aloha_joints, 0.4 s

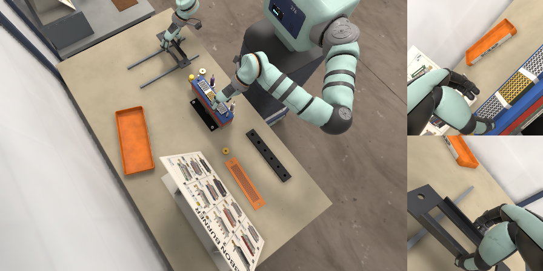R joints 105 73 -109 121 -146 59 -109, 511 -213 70, 0 0 -100, 100 6 0, 47, tips 12 10 104, 17 69 105, 3 69 105. L joints 81 66 -59 121 91 -103 108, 509 171 160, 0 0 -100, -100 -5 0, 44, tips 13 -11 105, 17 -68 105, 3 -68 105. Torso joints 223. Base. Camera 782 453 940, -18 -26 -95, -85 52 2
[1.421, 1.159, -1.035, 2.117, 1.591, -1.794, 1.878, 0.55, 0.013, -0.011, 0.105, 0.017, -0.068, 0.105, 0.003, -0.068, 0.105, 1.838, 1.276, -1.911, 2.115, -2.541, 1.024, -1.895, 0.58, 0.012, 0.010, 0.104, 0.017, 0.069, 0.105, 0.003, 0.069, 0.105, 0.223, 0.000, 0.000, 0.000]

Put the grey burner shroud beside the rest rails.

[1.421, 1.160, -1.035, 2.120, 1.591, -1.794, 1.880, 0.55, 0.013, -0.011, 0.105, 0.017, -0.068, 0.105, 0.003, -0.068, 0.105, 1.763, 1.252, -1.914, 2.098, -2.636, 1.007, -1.832, 0.40, 0.014, 0.030, 0.101, 0.017, 0.057, 0.104, 0.003, 0.063, 0.105, 0.223, 0.000, 0.000, 0.000]
